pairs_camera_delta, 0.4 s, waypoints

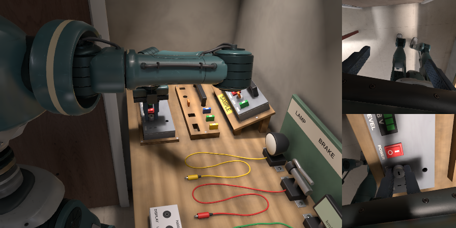R -67 4 952, -1 79 61, 98 -10 15, 22. L -562 -211 827, -2 79 61, 99 10 -10, 110. Base. Camera 650, 2 -79 -61

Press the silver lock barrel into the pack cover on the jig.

R: position x=-1 y=+17 z=+13 rotation rx=+0.1 ry=+0.0 rz=+0.0 grip=-22 | L: position x=+0 y=+0 z=+0 | base forward=+0 left=+0 turn_left=+0.0
